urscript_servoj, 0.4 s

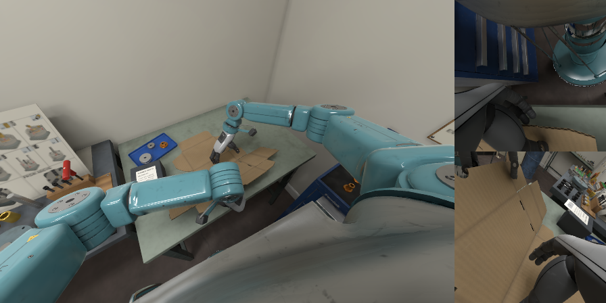R joints 65 38 -77 76 93 -70 -61, 470 -205 69, -7 -22 -97, -7 97 -22, 91, tips 15 -6 125, 21 99 125, 4 101 125. L joints 64 -6 -93 101 49 -89 -29, 292 -96 106, 54 30 -79, 48 66 57, 40, tips 15 -19 124, 21 -74 125, 4 -75 125. Torso joints 366. Base. Head -26 52. Camera 116 -33 615, 55 -27 -79, -43 -90 0
servoj([1.1371, 0.6643, -1.3477, 1.3232, 1.6224, -1.2201, -1.0725]) # right
rq_move(13) # right
set_thumb([0.015, -0.006, 0.125]) # right
set_index([0.021, 0.099, 0.125]) # right
set_middle([0.004, 0.101, 0.125]) # right
servoj([1.1120, -0.1055, -1.6311, 1.7597, 0.8610, -1.5503, -0.5050]) # left
rq_move(148) # left
set_thumb([0.015, -0.019, 0.124]) # left
set_index([0.021, -0.074, 0.125]) # left
set_middle([0.004, -0.075, 0.125]) # left
set_torso([0.366])
set_base([0.000, 0.000, 0.0000])
set_head([-0.4492, 0.9083])

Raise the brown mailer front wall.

servoj([0.9427, 0.7525, -1.2903, 1.4790, 1.6859, -0.9869, -1.1824]) # right
rq_move(15) # right
set_index([0.021, 0.100, 0.125]) # right
set_middle([0.004, 0.099, 0.126]) # right
servoj([0.8669, -0.0921, -1.6240, 1.6752, 0.6267, -1.5349, -0.6108]) # left
rq_move(150) # left
set_base([0.000, 0.000, 0.0002])
